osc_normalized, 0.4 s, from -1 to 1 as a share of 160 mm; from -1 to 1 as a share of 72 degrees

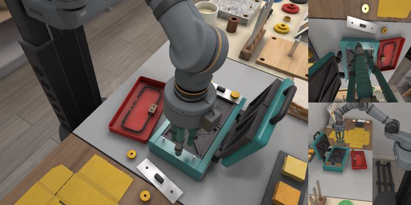R 639 -208 118, 0 1 -100, -71 -70 -1, 33. Base. Camera 748 -508 647, -35 54 -77, 84 55 1

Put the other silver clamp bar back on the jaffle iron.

[-0.072, -0.388, -0.117, 0.000, -0.003, 0.508, 0.48, 0.000, 0.000, 0.000]
